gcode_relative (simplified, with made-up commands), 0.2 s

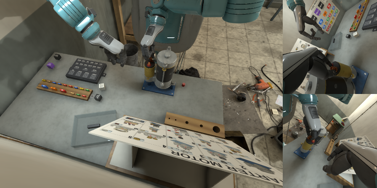R 494 -124 262, 0 0 -100, 11 99 0, 10, tips 15 29 124, 16 64 125, 6 44 74. L 373 -17 202, 15 19 -97, -93 37 -7, 4, tips 15 -34 124, 15 -63 124, 6 -43 69. Base. Camera 847 83 668, -49 -16 -85, -26 97 -4

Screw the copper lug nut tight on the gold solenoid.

T1 G91 G1 X0.0 Y0.0 Z0.0 A0.0 B0.0 C0.0 S10.1
T2 G91 G1 X-0.3 Y0.4 Z0.3 A-2.7 B-2.9 C15.2 S0.0
T2 M100 (thumb) 1.1 -9.5 -3.9
T2 M100 (index) 1.7 9.3 -3.0
T2 M100 (middle) 0.6 0.1 -4.5
